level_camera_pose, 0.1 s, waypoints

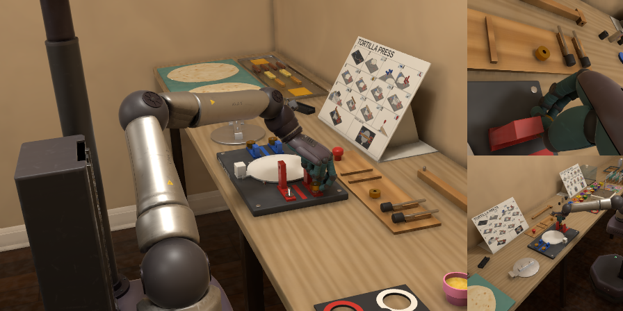R 162 638 1308, 0 100 0, 92 0 -40, 0, tips 30 52 115, 23 57 123, 4 62 123, -10 43 56, -22 42 51. Base. Camera 682, -3 39 92, 100 7 0
R541660577500600500592500460000t500500500i500500500m500500500r500500500l500500500 B500500500

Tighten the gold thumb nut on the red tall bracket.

R540659576499600500589500454000t491512494i498486494m501484493 B500500499
